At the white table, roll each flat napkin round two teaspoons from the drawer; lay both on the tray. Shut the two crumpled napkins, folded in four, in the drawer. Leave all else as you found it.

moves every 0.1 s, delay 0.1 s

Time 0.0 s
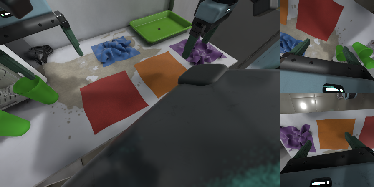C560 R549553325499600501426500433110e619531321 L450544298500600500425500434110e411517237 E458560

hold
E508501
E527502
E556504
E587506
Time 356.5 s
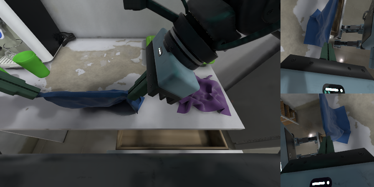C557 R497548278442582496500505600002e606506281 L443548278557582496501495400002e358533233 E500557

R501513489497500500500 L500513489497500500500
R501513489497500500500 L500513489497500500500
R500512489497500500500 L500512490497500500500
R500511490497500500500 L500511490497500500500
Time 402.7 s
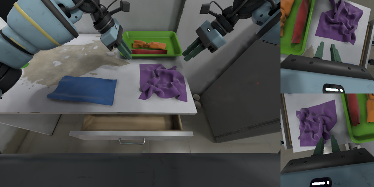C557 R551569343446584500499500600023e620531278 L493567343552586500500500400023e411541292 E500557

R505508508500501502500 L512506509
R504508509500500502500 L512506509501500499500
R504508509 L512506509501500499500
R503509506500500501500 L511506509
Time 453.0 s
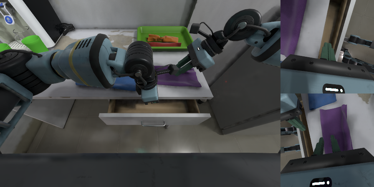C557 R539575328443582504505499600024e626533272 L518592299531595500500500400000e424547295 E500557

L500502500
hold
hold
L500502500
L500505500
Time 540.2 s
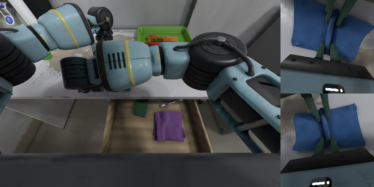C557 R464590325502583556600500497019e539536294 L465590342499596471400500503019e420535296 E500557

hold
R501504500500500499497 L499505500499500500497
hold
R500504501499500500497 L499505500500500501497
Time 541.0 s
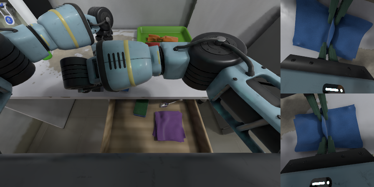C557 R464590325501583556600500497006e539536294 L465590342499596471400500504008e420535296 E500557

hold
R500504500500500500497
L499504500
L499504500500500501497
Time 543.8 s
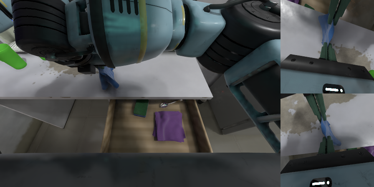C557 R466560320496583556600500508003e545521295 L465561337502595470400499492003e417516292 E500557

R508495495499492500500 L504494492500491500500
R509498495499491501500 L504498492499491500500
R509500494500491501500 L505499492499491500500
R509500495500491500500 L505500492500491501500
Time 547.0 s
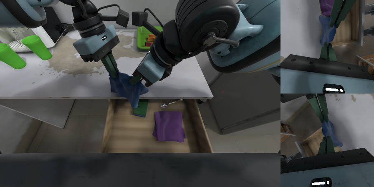C557 R497560301446583513536508593003e600538290 L483561306525595482465491407003e399511283 E500557

R509502495499491500500 L506502491499491500500
R508502495499491501500 L506501491500491500500e500492497
R507502496499491501500 L506501491500491500500
R508502496499491500500 L506502490499491500500
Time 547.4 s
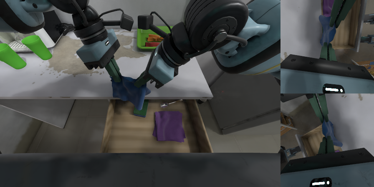C557 R500561299444583505522510597003e604541288 L485562302527595485479490403003e399508282 E500557

R508503495499491500500 L505503491499491500500
R508503495499491500500 L505503491499492501500
R508505494499491500500 L505505490499492500500
R505511492498493500500 L504512488498494500500
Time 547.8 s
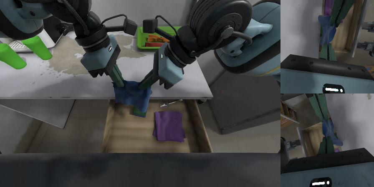C557 R504563297444583496509511599003e606543287 L488564298529595487492489401003e398507282 E500557

R503518490497496500500 L502518488497496500500
R502522489496497500500e506511495 L501522488496497500500
R501523489496497501500e505511495 L501522487496497500500
R500522488497497500500 L501522487497498500500
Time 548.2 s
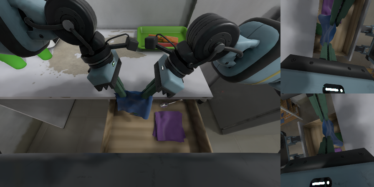C557 R505572292444582488503516599003e608548285 L488572292529594483497484401003e398511283 E500557

R501521489497498500500 L500521488497498500500
R501518491497499500500 L500518490497498500500
R501515493497498500500 L501515492498498500500e502504502
R500510495 L501510494499499500500e502500501
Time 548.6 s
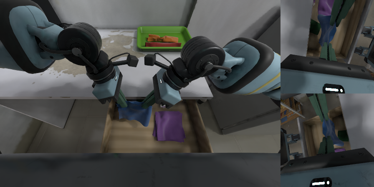C557 R505580288444581483500520598003e609553283 L489581288530593481500480402003e398514284 E500557

R500507496 L500506497499500500500
L499503499
hold
hold
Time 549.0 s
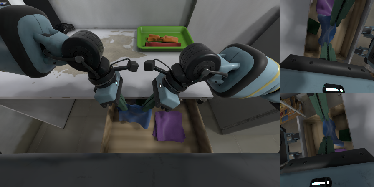C557 R505581287444581482500521598003e609554283 L489582287530593480500479402003e398515284 E500557

hold
hold
hold
hold
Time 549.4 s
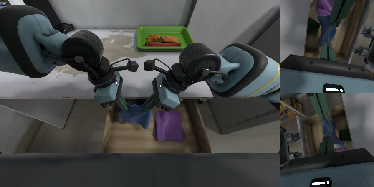C557 R505581287444581482500521598003e609554283 L489582287530593480500479402003e398515284 E500557

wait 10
B499500500
B490500500
B475500500
R500499497500500500500 B461499501
B455499501
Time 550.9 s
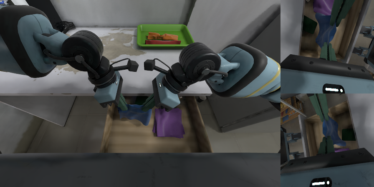C557 R505581287445581482500521598003e609554282 L489582287530593479500478402003e398515283 E500557

L501499498 B458500501
B471500500
B488500500
hold
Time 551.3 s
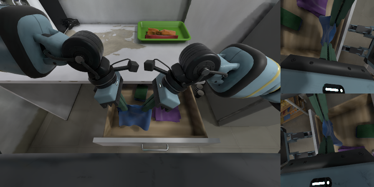C557 R505581287444581483500521598003e609555284 L489582287530593480500479402003e398515285 E500557

hold
hold
hold
hold
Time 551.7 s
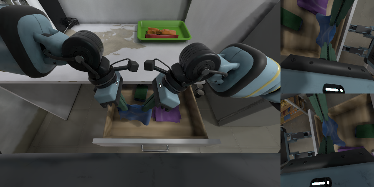C557 R505581287444581482500521598003e609554283 L489582287530593480500479402003e398515284 E500557

hold
hold
hold
R500498499 L500498499
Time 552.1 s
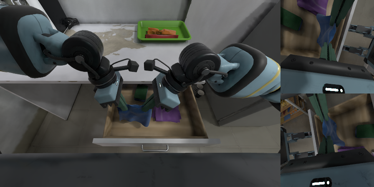C557 R505581287444581482500521598003e609554283 L489582287530593480500479402003e398515284 E500557

R500496498499500500500 L500496498499500500500
R499492495497500500500 L499492495497500500500
R499489493496500500500 L499489494496500500500
R499486492496500500500 L499486492496500500500
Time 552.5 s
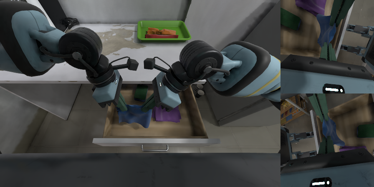C557 R505578285444581479500525597003e609553283 L488579285530593477500475403003e398514283 E500557

R499484491495500500500 L499484491495500500500
R498483490495500500500 L498482490495500500500
R498482489494500500500 L498482488494500500500
R498485486494500500500 L498486485494500500500
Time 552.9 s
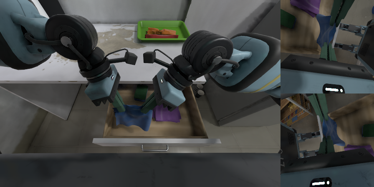C557 R504571281444579473500532595003e608550285 L488571280530591470500468405003e396512282 E500557

R499491483494500500500 L499491483494500500500
R499495480495500500500 L500494480494500500500e498497498
R499497478495500500500 L499497478494500500500e500497498
R499498477494499500500 L499498478495500500500
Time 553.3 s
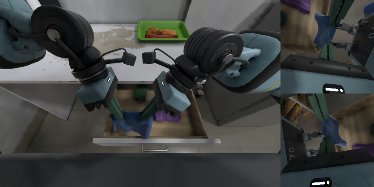C557 R504568272444576467500540592003e607550285 L487568272529588462500460408003e395511281 E500557

R499498478494499501500 L499498478495500500500
R499498478495500501500 L499498478495500500500
R500498478495500500500 L499499477494500500500
R499499478495500500500 L500499478494500500500
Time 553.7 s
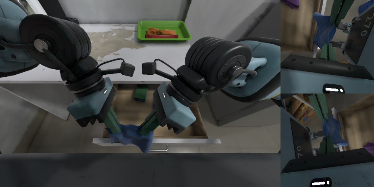C557 R503567262444573461500547588003e607552285 L487568262529584455501453412003e394512280 E500557

R499501479495500500500e500500500 L500500479495500500500
R500506483495500500500 L500506482496500500500
R500512487496500500500 L500512486497500500500
R500516490 L499516490497501500500e501506503
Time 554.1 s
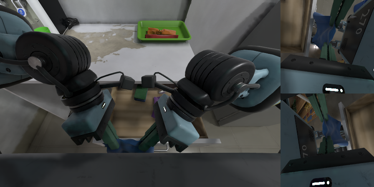C557 R503570254444570456500553585003e607554284 L487570254529582450501448415003e394514281 E500557

R500516495499500500500 L500516495
R500513504501500500500 L500513505501500500500
R500510514502500500500 L500511514503499500500
R500509519503500500500 L499509519504500500500
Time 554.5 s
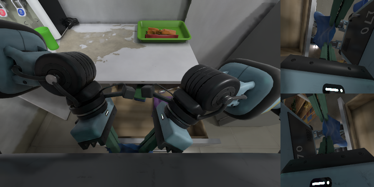C557 R503575256444571457500552585003e608557283 L487576255529582450500448415003e395516282 E500557

R500509520504500500500 L499509521504500500500
R500509521505500500500 L500509521504500500500
R500509521505500500500 L500509521504500500500
R500510519504500500500 L500510520504500500500
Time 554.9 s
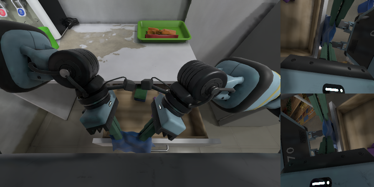C557 R503579265444573461500547588003e608558282 L486580265529584455500453412003e395518283 E500557

R500512518504500500500 L500512518504500500500
R500514517505500500500 L500514517505500500500e503499502
R500515516505500500500 L500515516505500500500e504499503
R500514516505501500500e500501499 L500514515505500500500e503503502
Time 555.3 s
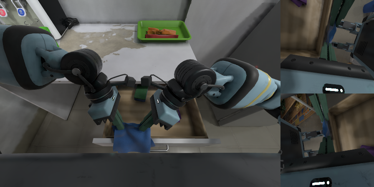C557 R503586273444576466499540591003e608560281 L487586272529587461500459409003e396519284 E500557

R500513515504501500500 L500513515505500500500
R500512512503500500500 L500511513504500500500
R500510510503500500500 L499510510503500500500
R500506507503500500500 L499507507
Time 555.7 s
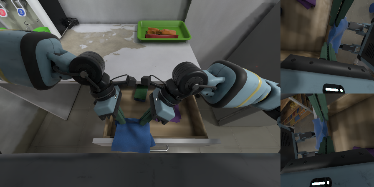C557 R503591278444577470500536593003e609561281 L486591278529589466500464407003e397521285 E500557

R500504505 L500504505501499500500
hold
L500501500501500501500
hold
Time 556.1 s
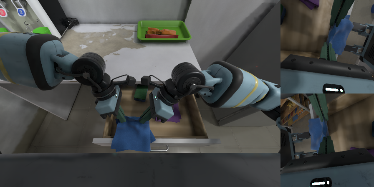C557 R503592280444578471500535594003e609561281 L486593279529590467501466406003e397522285 E500557

L500500500500500500500
R500500500
R500501501 L500501501
R500503502499500500500 L500502502499500500500
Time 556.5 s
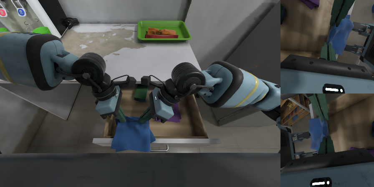C557 R503592280444578471500534594003e609561281 L486593279529590467501466406003e397522285 E500557

R500505503498500500500 L500504504498500500500
R500506505498500500500 L500506505497500500500
R499507506498500500500 L499508506497500500500
R499508506497500500500 L499508506498500499500
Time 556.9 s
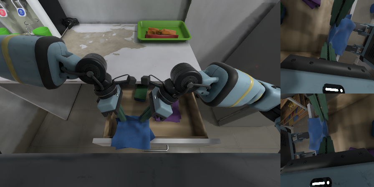C557 R503594282444577469500537593003e608563281 L486595282529589464500462407003e398525286 E500557

R499508506 L500508506498500499500
R500508507499500500500 L500507507
R500507508501500500500 L500506508501501500500
R500505509503500500500 L500506509503500501500
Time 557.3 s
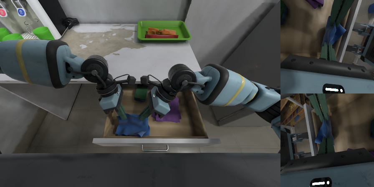C557 R503598285444576468500539592003e607565280 L486598285530588463499461408003e398527286 E500557

R500504509503500500500 L500505509503500501500
R500504508503500500500 L500503508503500500500
R500503506 L500502506
R500502504502500500500 L500502504502500500500
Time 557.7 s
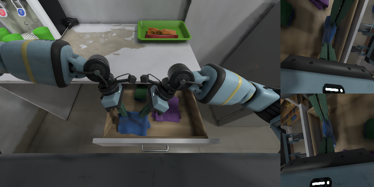C557 R503600288444578471500535594003e606565281 L486600288529589466500464407003e399528287 E500557

L500501502
hold
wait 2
R500500502 L500500502
R500500504 L500500504501500500500
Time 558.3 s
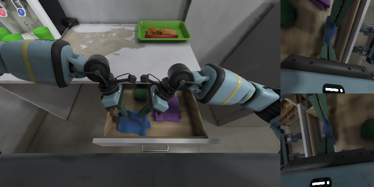C557 R503600289444578472500534594003e606565281 L486600289529590467500466406003e399528287 E500557

R500500507501500500500 L500501507502500500500
R500500509502500500500 L500501510502500500500
R500500511503500500500 L499500511502500500500
R500500512503500500500 L499500512503499500500e501495500
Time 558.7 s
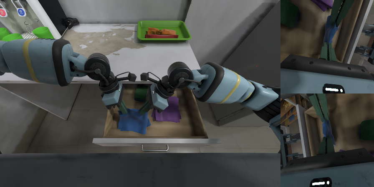C557 R503600292444579473500532595003e606564281 L486601292529591469500468405003e400528287 E500557

R500500512503500500500 L500500512503499500500
R500500512503500500500 L500501512503500500500
R500502510503500500500 L500503510503500500500
R500504507503500500500 L500505507504500500500
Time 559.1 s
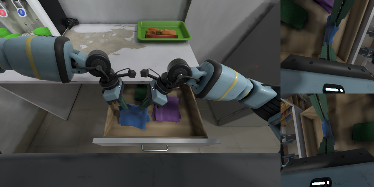C557 R503600298444580477500528596003e605564282 L486601298530592474500472404003e400527288 E500557

R500506506504500500500 L500506505504500500500
R500507505504500500500 L500506505504500500500
R500507504504500500500 L500507505504500500500
R500507504504500500500 L500507504504500500500
